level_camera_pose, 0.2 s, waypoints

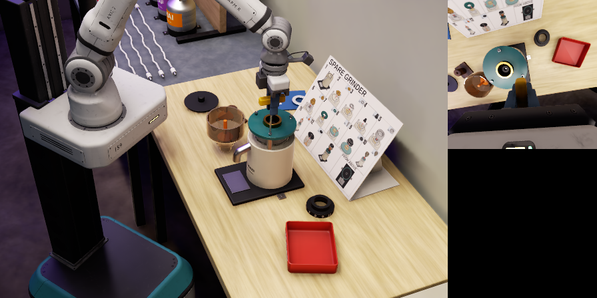R 131 1040 1403, 0 100 0, 27 -1 -96, 16. Base. Camera 1343, 0 64 76, 100 0 0
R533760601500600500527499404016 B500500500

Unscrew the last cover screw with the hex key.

R533760601500600500479500402000
